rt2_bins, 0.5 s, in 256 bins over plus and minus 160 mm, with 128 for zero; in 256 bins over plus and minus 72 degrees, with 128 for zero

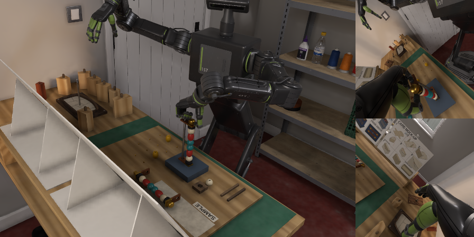R 418 -365 402, 0 0 -100, 100 0 0, 96, tips 15 -12 123, 21 106 124, 4 106 125, -13 107 122, -28 104 102. L 503 162 218, 0 1 -100, 28 96 1, 19, tips 17 -23 107, 17 -71 108, 6 -43 74, -10 -41 65, -21 -40 59. Base. Camera 1345 712 817, -70 -51 -50, -61 79 5

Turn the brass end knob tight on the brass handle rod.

0 128 128 128 128 128 128 0 128 128 128 128 128 128 128 128 128 128 128 128 128 128 128 128 130 128 128 127 221 203 128 128 128 128 128 128 128 128 128 128 129 129 128 129 129 128 128 128
